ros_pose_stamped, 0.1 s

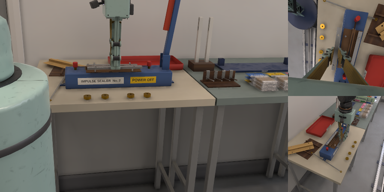R 587 -328 105, -1 0 -100, 100 0 -1, 17. Base. Camera -530 -194 408, 91 -20 -36, -20 -98 4
pose: {position: {x: 0.5865, y: -0.3279, z: 0.1052}, orientation: {x: -0.706, y: -0.709, z: 0.005, w: 0.005}}
gripper: {position: 0.0168}
base: {forward: 0.0000, left: 0.0000, turn_left: 0.000}

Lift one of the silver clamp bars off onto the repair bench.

pose: {position: {x: 0.5554, y: -0.3276, z: 0.0735}, orientation: {x: -0.706, y: -0.709, z: 0.002, w: 0.002}}
gripper: {position: 0.0090}
base: {forward: 0.0000, left: -0.0001, turn_left: 0.000}
